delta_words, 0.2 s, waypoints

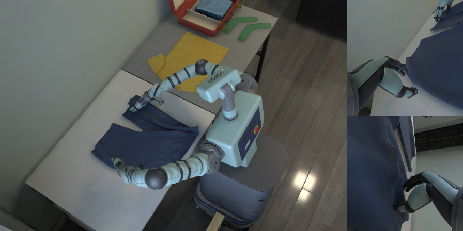R -335 1804 1150, -50 81 30, -67 -14 -73, 42, tips 12 12 104, 18 66 105, 4 67 105. L -389 1741 745, -18 97 18, 66 25 -71, 43, tips 13 -11 104, 18 -67 105, 3 -68 105. Base. Camera 1955, -5 86 51, 100 6 0

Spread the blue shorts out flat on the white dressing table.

R right 0 close 10t500505500i500495500m500495500 L right 0 open 1t500501500i500500500m500500500 B500500500
